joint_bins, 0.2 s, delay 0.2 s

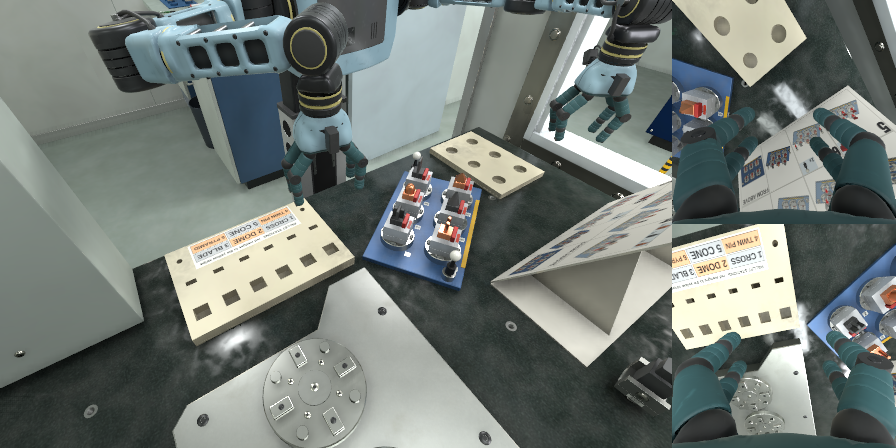R joints 91 68 -83 110 -87 98 146, 446 -302 201, 1 0 -100, 24 97 0, 89, tips 18 -53 131, 19 52 131, -19 53 131, -19 -52 132. L joints 92 27 -82 60 -93 98 81, 600 200 200, 0 0 -100, 66 75 0, 60, tips 19 38 131, 19 -38 131, -19 -38 131, -19 38 131. Torso joints 733. Base. Camera 819 -531 548, -59 39 -71, 57 82 -2

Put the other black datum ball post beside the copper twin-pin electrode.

done
